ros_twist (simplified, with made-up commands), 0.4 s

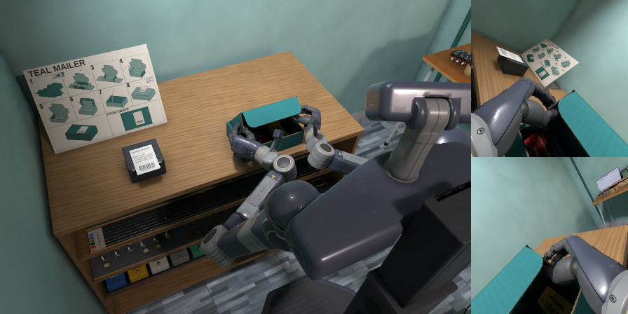R 564 -113 949, 94 29 -21, 31 -94 11, 0, tips 16 39 124, 25 54 125, 4 51 124, -10 43 56, -22 42 51. L 561 110 949, 94 -28 -21, -31 -95 -10, 0, tips 17 -38 124, 26 -51 125, 9 -51 125, -10 -43 56, -22 -41 51. Base. Camera -267 511 1839, 60 -28 -75, -41 -91 1

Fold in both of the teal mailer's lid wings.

right_twist: {linear: {x: 0.001, y: 0.001, z: 0.000}, angular: {x: 0.00, y: 0.00, z: 0.00}}
right_gripper: {position: 0.005}
right_thumb: {thumb_x: 0.004, thumb_y: -0.055, thumb_z: 0.016}
right_index: {index_x: 0.008, index_y: 0.042, index_z: 0.012}
right_middle: {middle_x: -0.010, middle_y: 0.030, middle_z: 0.009}
right_ring: {ring_x: 0.000, ring_y: 0.000, ring_z: 0.000}
right_little: {little_x: 0.000, little_y: 0.000, little_z: 0.000}
left_twist: {linear: {x: 0.000, y: 0.001, z: 0.000}, angular: {x: 0.00, y: 0.00, z: 0.00}}
left_gripper: {position: 0.000}
left_thumb: {thumb_x: 0.000, thumb_y: 0.000, thumb_z: 0.000}
left_index: {index_x: 0.000, index_y: 0.000, index_z: 0.000}
left_middle: {middle_x: 0.000, middle_y: 0.000, middle_z: 0.000}
left_ring: {ring_x: 0.000, ring_y: 0.000, ring_z: 0.000}
left_little: {little_x: 0.000, little_y: 0.000, little_z: 0.000}
cmd_vel: {linear: {x: 0.000, y: 0.000}, angular: {z: 0.000}}
